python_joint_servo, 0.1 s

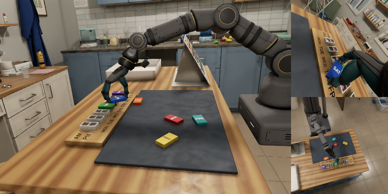R joints 6 48 21 62 3 39 -31, 656 118 69, -1 1 -100, 84 54 0, 52, tips 13 5 105, 20 70 105, 6 69 105. Torso joints 503. Base. Camera 418 822 332, 17 -92 -34, -99 -16 -6
arm.servo_j([0.110, 0.831, 0.366, 1.083, 0.055, 0.687, -0.536])
arm.gripper.move(0.052)
arm.move_thumb(0.013, 0.005, 0.105)
arm.move_index(0.020, 0.070, 0.105)
arm.move_middle(0.006, 0.069, 0.105)
torso.move(0.503)
base.move(0.000, 0.000, 0.000)

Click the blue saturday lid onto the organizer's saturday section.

arm.servo_j([0.047, 0.838, 0.157, 1.032, 0.009, 0.643, -0.211])
arm.gripper.move(0.038)
arm.move_thumb(0.014, 0.033, 0.101)
arm.move_index(0.019, 0.056, 0.103)
arm.move_middle(0.005, 0.054, 0.102)
